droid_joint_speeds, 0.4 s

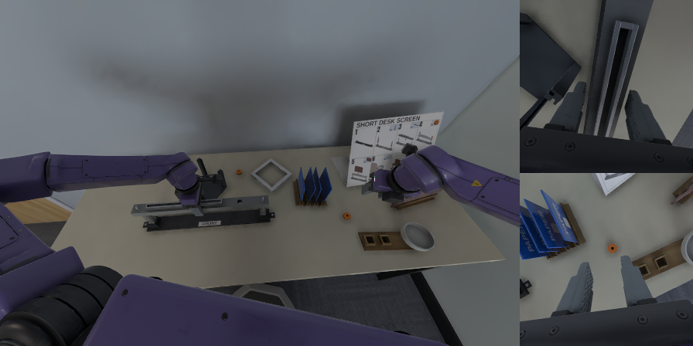R joints 141 69 40 129 61 81 37, 466 -280 243, 34 -3 -94, -8 -100 0, 38. L joints 134 68 29 131 67 78 -42, 376 276 135, 0 0 -100, -97 -26 0, 52. Torso joints 759. Base. Camera 124 13 707, 60 11 -79, 18 -98 0

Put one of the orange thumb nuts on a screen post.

[-0.01, -0.01, 0.00, -0.01, 0.00, 0.00, 0.00, 0.59, 0.25, 0.02, 0.10, -0.03, 0.17, 0.29, 0.08, 0.44, 0.000, 0.000, 0.000, 0.000]
